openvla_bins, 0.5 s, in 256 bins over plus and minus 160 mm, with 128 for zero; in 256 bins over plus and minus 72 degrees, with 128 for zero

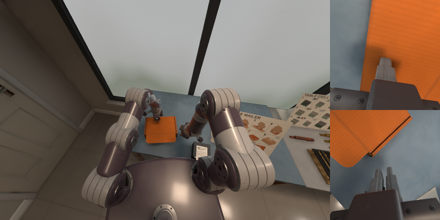R 132 149 787, -8 21 98, 46 -86 22, 10. L -63 85 917, 1 58 82, 9 81 -58, 0. Base. Camera 875, 0 -60 -80

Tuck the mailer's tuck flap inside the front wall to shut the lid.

69 151 124 113 110 81 0 128 128 128 128 128 128 0 128 128 128
